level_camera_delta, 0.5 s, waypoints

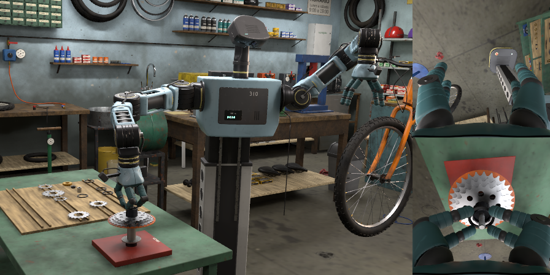R -201 465 1367, 6 100 4, -51 0 86, 20, tips 19 -18 109, 19 18 109, -19 17 109, -19 -17 109. L 559 151 1705, 0 100 0, -98 0 -19, 112, tips 19 66 131, 19 -66 131, -19 -66 131, -19 66 131. Base. Camera 595, 1 17 98, 100 -4 0

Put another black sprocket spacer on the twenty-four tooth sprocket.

R499500502499500500484t500503498i500494497m500496498r500503498 L500500500500500500500 B500500500
